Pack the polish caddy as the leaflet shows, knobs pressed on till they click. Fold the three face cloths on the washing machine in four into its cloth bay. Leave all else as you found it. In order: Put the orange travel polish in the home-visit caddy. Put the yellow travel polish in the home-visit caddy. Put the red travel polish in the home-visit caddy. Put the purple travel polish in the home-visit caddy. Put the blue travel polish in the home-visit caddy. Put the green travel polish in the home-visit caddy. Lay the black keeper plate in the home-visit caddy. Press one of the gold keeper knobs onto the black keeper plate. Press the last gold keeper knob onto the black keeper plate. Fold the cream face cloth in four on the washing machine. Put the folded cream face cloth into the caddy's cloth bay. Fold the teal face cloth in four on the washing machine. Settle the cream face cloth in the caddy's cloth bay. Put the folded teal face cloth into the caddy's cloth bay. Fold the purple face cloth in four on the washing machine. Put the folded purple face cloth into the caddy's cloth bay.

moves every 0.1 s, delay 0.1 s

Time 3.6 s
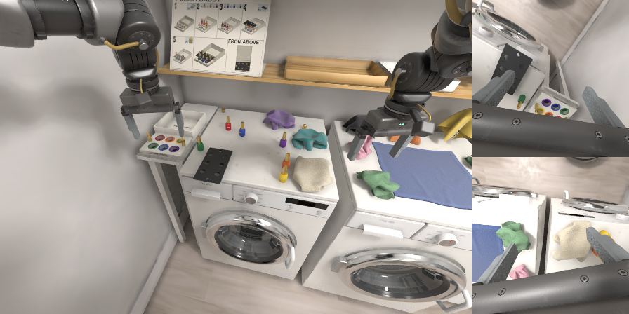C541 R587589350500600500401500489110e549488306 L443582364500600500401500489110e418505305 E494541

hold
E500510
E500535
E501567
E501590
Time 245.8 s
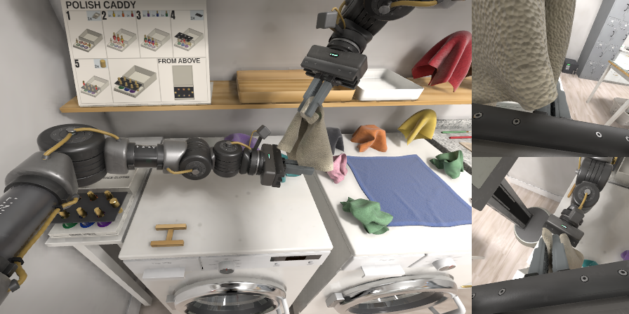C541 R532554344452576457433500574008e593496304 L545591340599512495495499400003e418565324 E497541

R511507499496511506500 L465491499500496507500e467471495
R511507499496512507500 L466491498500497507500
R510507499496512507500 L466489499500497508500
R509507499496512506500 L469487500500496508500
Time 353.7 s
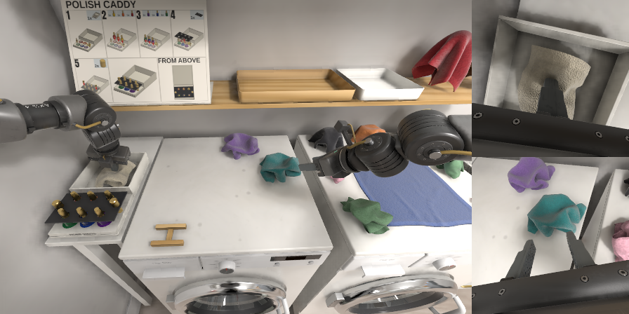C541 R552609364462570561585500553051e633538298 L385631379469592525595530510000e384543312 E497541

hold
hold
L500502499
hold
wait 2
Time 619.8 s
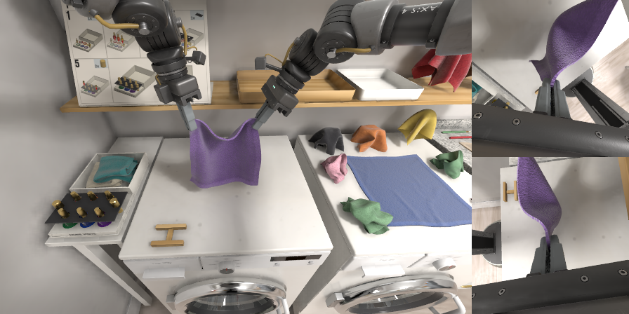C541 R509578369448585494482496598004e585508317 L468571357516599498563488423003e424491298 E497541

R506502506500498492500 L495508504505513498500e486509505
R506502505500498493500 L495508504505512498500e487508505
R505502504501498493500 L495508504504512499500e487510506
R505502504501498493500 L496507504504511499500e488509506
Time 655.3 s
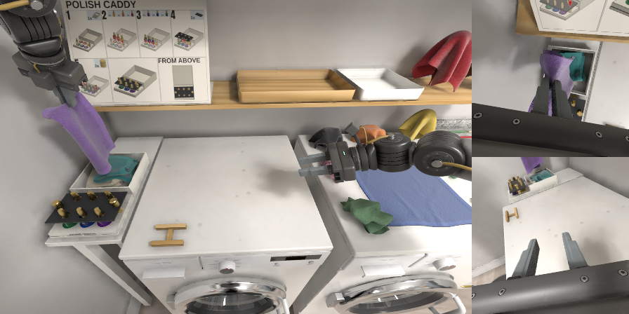C541 R542601353411541519521500598038e642558288 L385562372467590528594535499007e393497293 E497541

hold
hold
hold
hold
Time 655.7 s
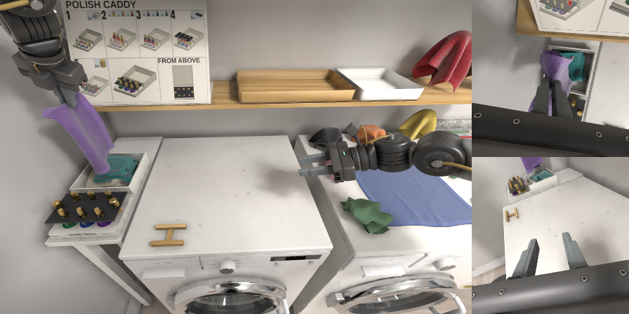C541 R542601353411541519521500598038e642558288 L385562372467590528594535499007e393497293 E497541

hold
hold
hold
hold
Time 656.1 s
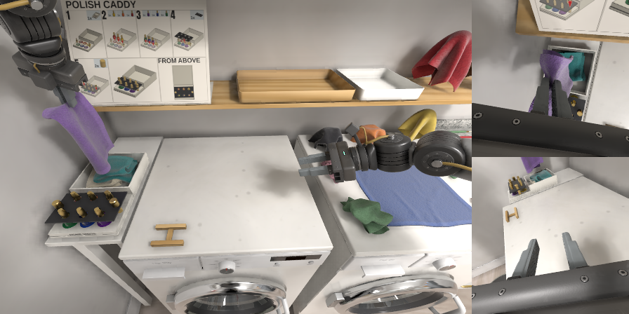C541 R542601353411541519521500598038e642558288 L385562372467590528594535499007e393497293 E497541

hold
hold
hold
hold
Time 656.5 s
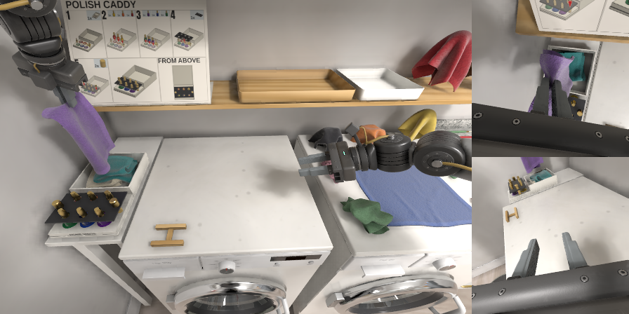C541 R542601353411541519521500598038e642558288 L385562372467590528594535499007e393497293 E497541

hold
hold
hold
hold
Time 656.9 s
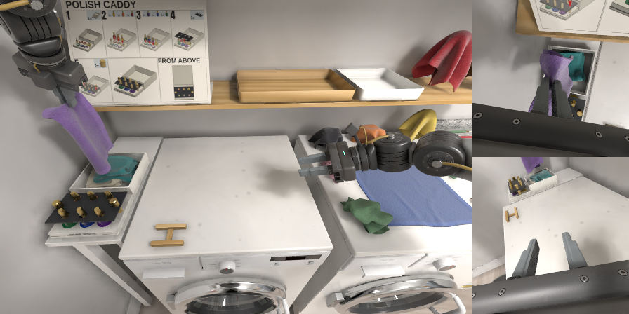C541 R542601353411541519521500598038e642558288 L385562372467590528594535499007e393497293 E497541

hold
hold
hold
hold
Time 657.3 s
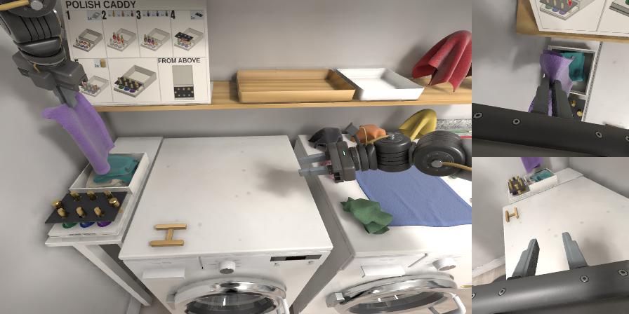C541 R542601353411541519521500598038e642558288 L385562372467590528594535499007e393497293 E497541

hold
L502504500500500501500
L504508501500499502500
L504511502
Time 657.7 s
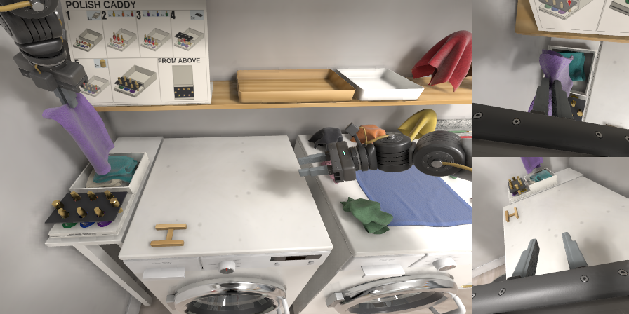C541 R542601353411541519521500598038e642558289 L386563372467590528594535498007e393497294 E497541

L503511502501499502500
L501512502501499502500
L500512502501499503500
L499513501
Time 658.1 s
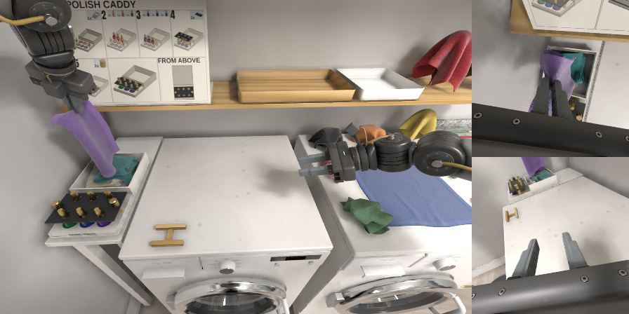C541 R542601353411541519521500598038e642558288 L387567373464589529593538500007e393499295 E497541

L499513501500500503500
L496514501501499504500
L493514501501499505500
L489515501501499505500
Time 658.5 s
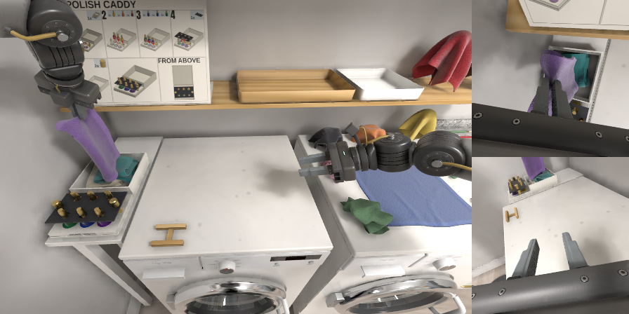C541 R542601353411541519521500598038e642558288 L386573373460587529591542501007e393501297 E497541

L487516501501500505500
L485516500501500505500
L485515500501499505500
L486514499501499505500
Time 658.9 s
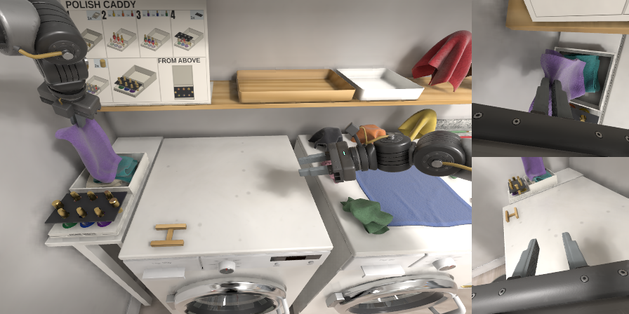C541 R542601353411541519521500598038e642558288 L381579374454584530588548502007e391505299 E497541

L489513499501500504500
L490513499501500503500
L490513500501500503500
L490513499501500503500
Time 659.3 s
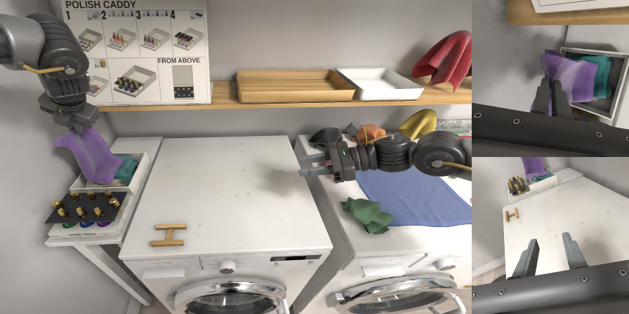C541 R542601353411541519521500598038e642558289 L376585374450581530585552503007e389508300 E497541

L491512499
L491511499501500502500
L492510499e491511502
L495507499
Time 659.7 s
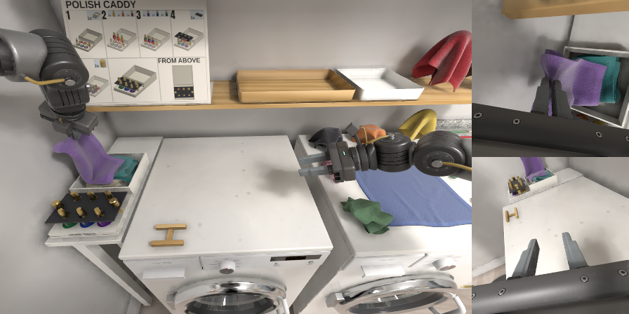C541 R542601353411541519521500598038e642558288 L373589373447579531584554503007e387510301 E497541

hold
hold
hold
hold
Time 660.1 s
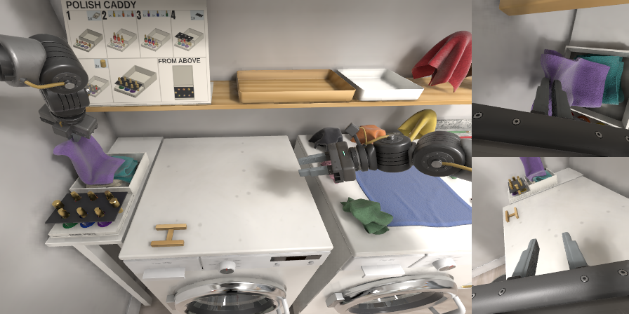C541 R542602353411541519521500598038e642558288 L372591373447579531584554503007e385513301 E497541

hold
hold
hold
L498508500501499501500
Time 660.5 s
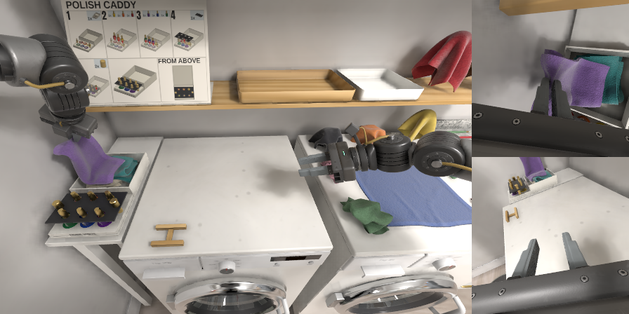C541 R542602353411541519521500598038e642558288 L372591373447579531584554503007e385513301 E497541

L497517500502498501500
L496522500502498500500
L497521501502498500500
L498521500502498500500e495516505
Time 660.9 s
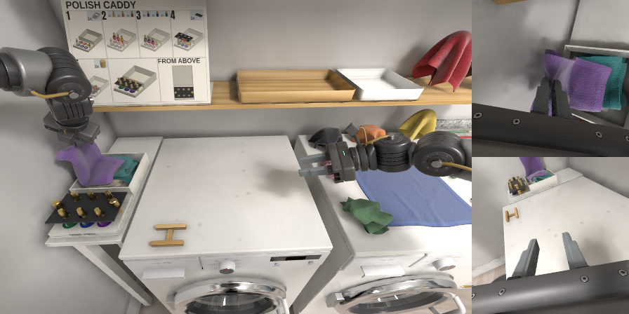C541 R542602353411541519521500598038e642558288 L371597373447578532584555506007e385516302 E497541

L500520500503499501500e493519505
L501519500502499500500e494517504
L503519500502499500500
L504519501
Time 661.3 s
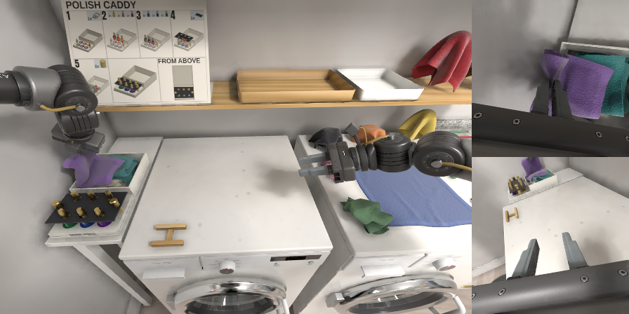C541 R542601353411541519521500598038e642558289 L371605373446577533583554509007e382523304 E497541

L507519501502499500500
L508516501502499499500
L508514500
L507511500501500498500
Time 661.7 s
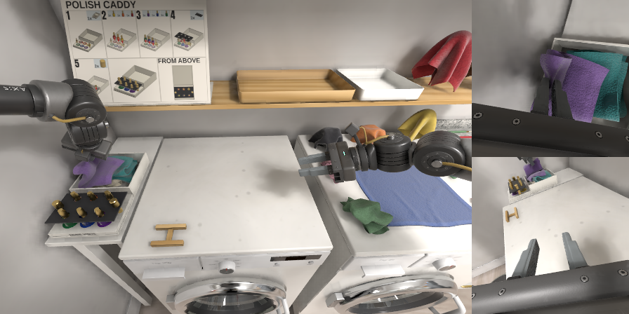C541 R542601353411541519521500598038e642558288 L373612374446577534584554511007e383527306 E497541

L507510500
L506508501501499499500
L507508501501499499500
L507507501
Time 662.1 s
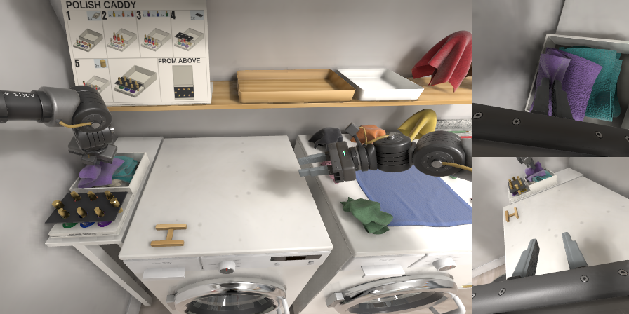C541 R542601353411541519521500598038e642558289 L376616374447578535585552512007e384529308 E497541

L506506500500500498500
L506504500
L505502500501500498500
L504501501
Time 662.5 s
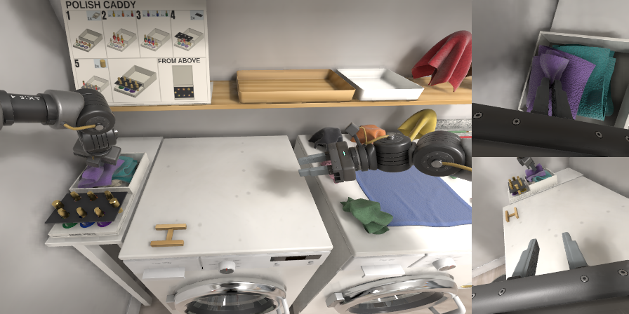C541 R542601353411541519521500598038e642558289 L379618374449579535586550512007e385531309 E497541

hold
hold
hold
L500500499500499500505
hold
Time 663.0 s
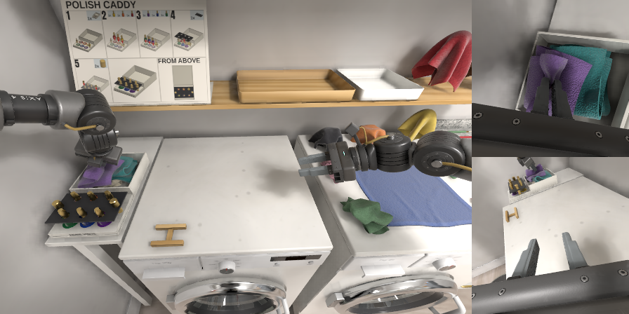C541 R542601353411541519521500598038e642558288 L379619375449579536586550512007e385531309 E497541

L500501500500500500513
hold
L500501500500500500508
hold
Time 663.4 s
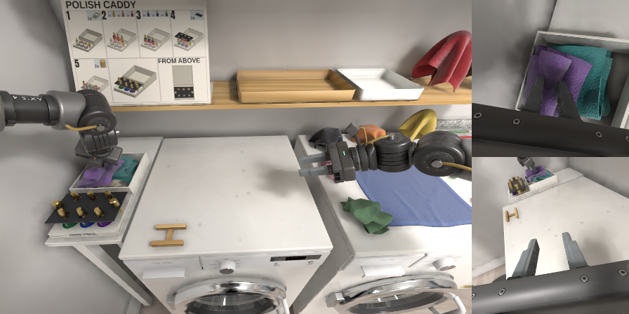C541 R542601353411541519521500598038e642558288 L379619374449579535586550512029e385531309 E497541

L501501500
L505500501
L511500501
L515500501
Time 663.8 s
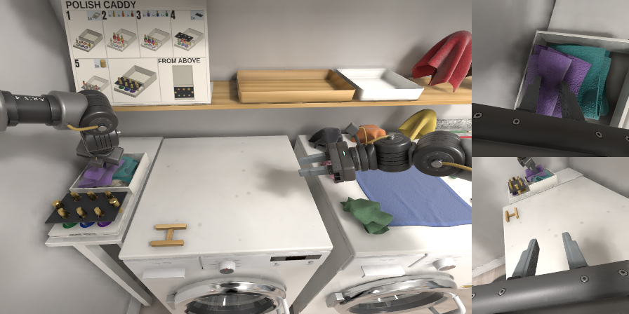C541 R542601353411541519521500598038e642558289 L381619375449579535586550513030e386531309 E497541

L516500501
L515500502
L514500502
L514500502
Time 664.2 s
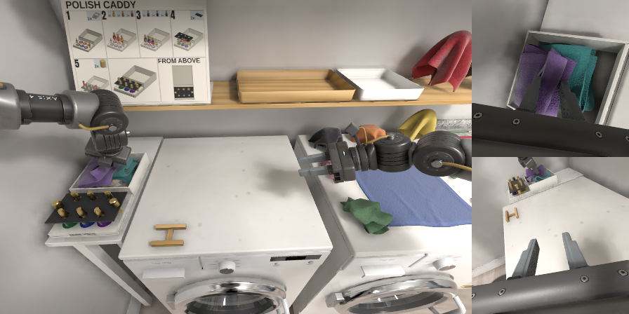C541 R542601353411541519521500598038e642558289 L387619375449579535586550513030e389532312 E497541

L513500501
L509500501
L504500500
hold
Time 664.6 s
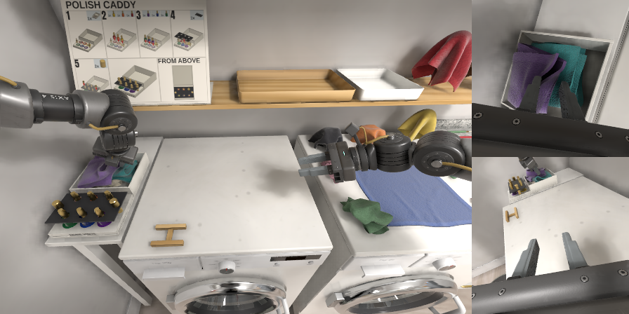C541 R542601353411541519521500598038e642558289 L391619376449579535586550513030e393532314 E497541

hold
hold
L505498500
L510496501
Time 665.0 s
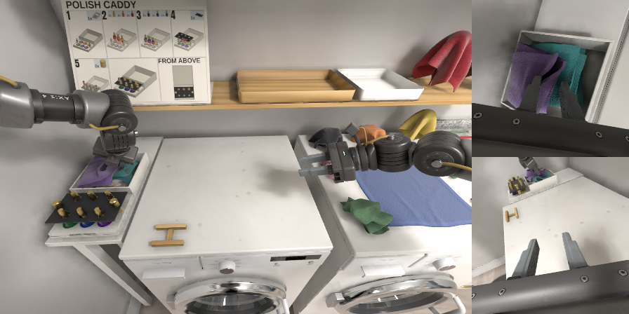C541 R542601353411541519521500598038e642558289 L391619376449579535586550513030e393532314 E497541

L512494501
L511494501
L509493500500500499500
L508493499
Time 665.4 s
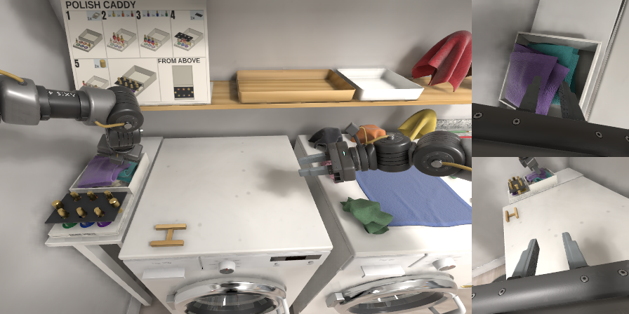C541 R542601353411541519521500598038e642558288 L395617376449579535586550513030e396531314 E497541

L508492499500500498500
L508492498501500497500
L508491498501500495500e496490495
L507490497502501495500
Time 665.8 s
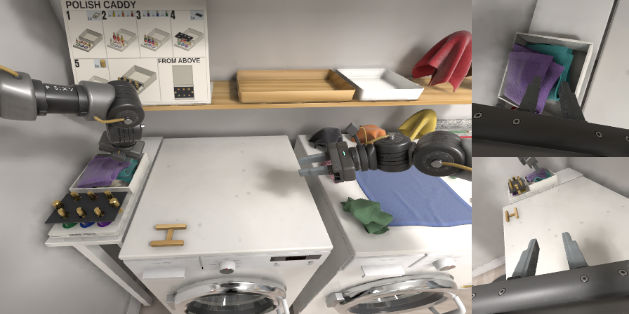C541 R542601353411541519521500598038e642558288 L399614376452580536587547513030e396529314 E497541

L506488496502501494500
L506489495502501494500
L503492497501500496500
hold
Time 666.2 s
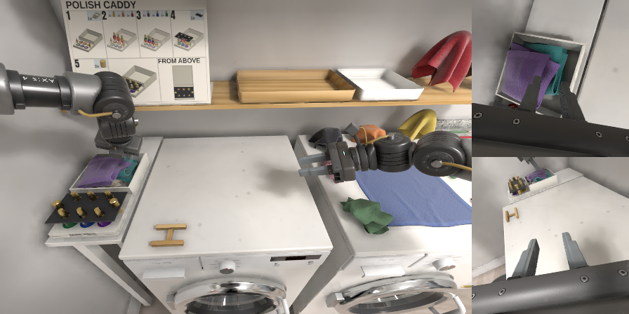C541 R542601353411541519521500598038e642558289 L401610374459582539591539513030e393525311 E497541

hold
hold
hold
R500499498501500500504 L505493496500500499510
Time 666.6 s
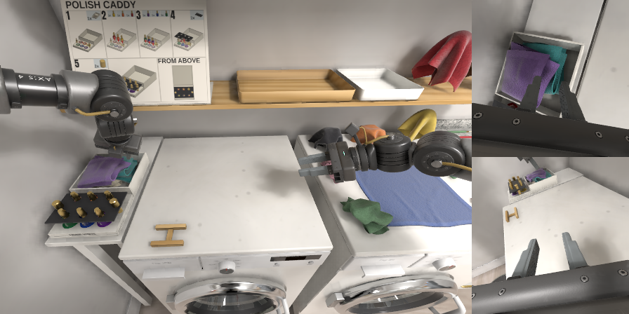C541 R542602353411541519521500598038e642558288 L401609374459583538591539513030e392524310 E497541

R501497496501500500512 L511485491500499498520
R503495492 L515480488500499497500
R505492488500500500511 L516480486500499497523e505480493
R506490485 L517481485501499497500e508475491
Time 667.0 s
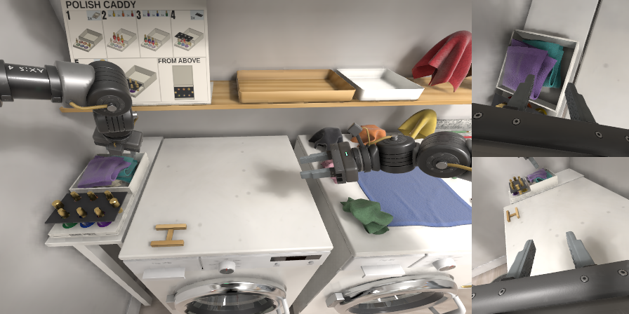C541 R542600351411541519521500598057e643558287 L406604371461584538592536514057e392521309 E497541

R506488483500500500514 L518482483501499497510e511473491
R507487481 L519483481500499497500e508477491
R508486480500500500513 L520483480500499496510e506481492
R508486479 L521485479500498496500e506482491
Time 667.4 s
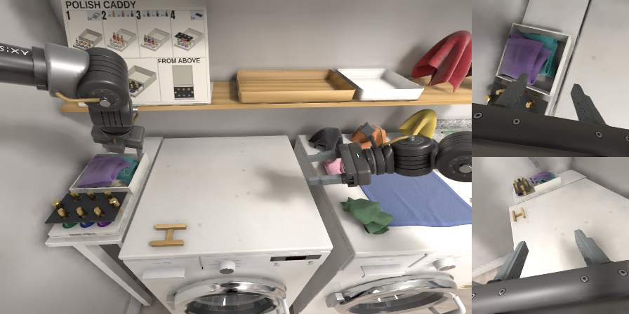C541 R545596344411541520521500598082e646556281 L413597364464585539593532516077e395511305 E497541

R508486478500499500512 L523484478500498496510e511477489
R507487479 L524485476501499496500e512476488
R508487482500500500507 L526484474501499496510
R506489484 L528485472500499495500e510480489
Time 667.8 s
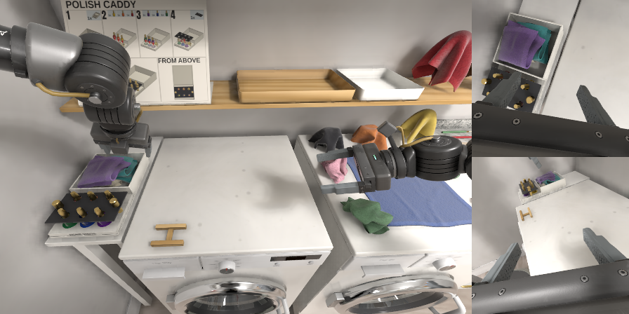C541 R548590336411541519521499598107e650555272 L422591355468586539595527518097e399503301 E497541

R504491487499500500503 L528486472500498495510e515476486
R503494491 L529487470500498494500e516475484
R503496494 L529488470501498495500
L519492480
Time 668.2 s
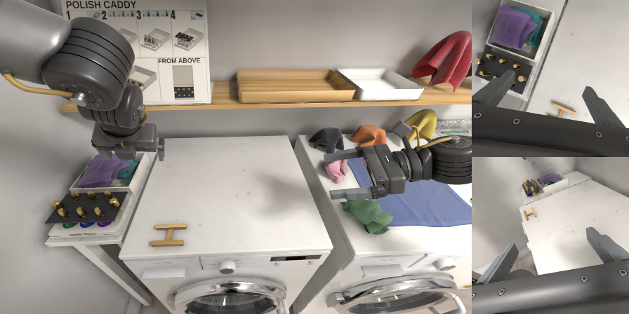C541 R550587331411541519521500598110e652554267 L434585344473588539596520520110e404493296 E497541

L508497492
L500501500499500499500
hold
hold
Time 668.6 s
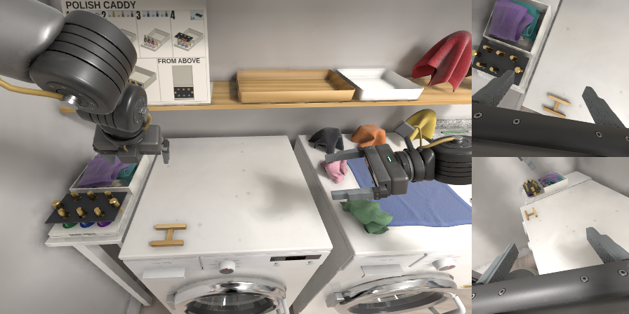C541 R550587331411541519521500598110e652554266 L437584340475588539596518521110e407490294 E497541

L500499499
hold
hold
hold
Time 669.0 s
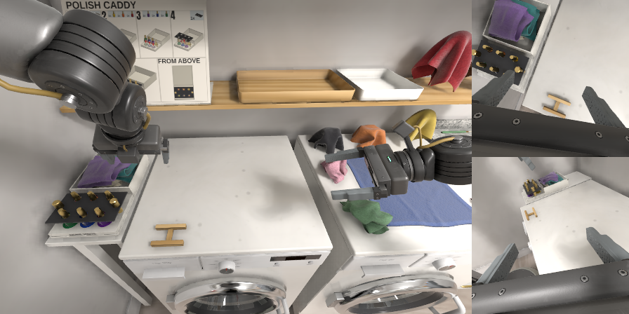C541 R550587331411541519521500598110e652554266 L437584340475588539596518521110e406491294 E497541

hold
hold
hold
hold
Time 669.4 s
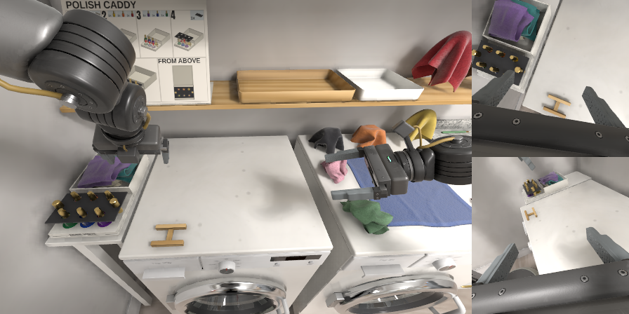C541 R550587331411541519521500598110e652554266 L437584340475589539596518521110e406491294 E497541

hold
hold
hold
hold
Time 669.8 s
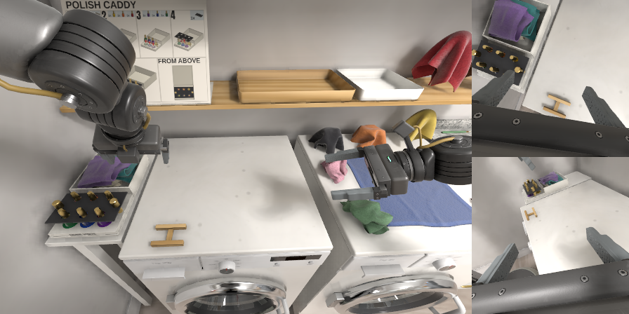C541 R550587331411541519521500598110e652554266 L437584340475589539596518521110e406491294 E497541

done
